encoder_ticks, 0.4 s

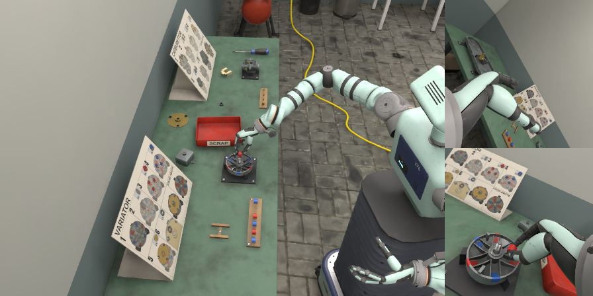R joints 51 78 -54 98 54 -36 87, 606 -339 81, 31 35 -88, 94 -27 22, 3, tips 13 27 104, 14 49 105, 6 37 53. L joints -2 53 40 143 81 -57 136, 408 315 347, 57 -81 15, -81 -53 26, 81, tips 13 10 103, 18 -89 104, 3 -89 105. Torso joints 239. Base. Camera 824 762 1290, -9 -68 -73, -99 16 -3
2629,2933,1430,3160,2657,1643,3041,3,13,27,104,14,49,105,6,37,53,2022,2651,2506,3673,2969,1403,3598,81,13,10,103,18,-89,104,3,-89,105,239,0,0,2048

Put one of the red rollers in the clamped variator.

2612,2918,1437,3156,2620,1639,3058,0,14,37,101,15,39,101,6,37,53,2022,2651,2506,3673,2968,1403,3598,81,13,10,103,18,-89,104,3,-89,105,239,0,0,2048
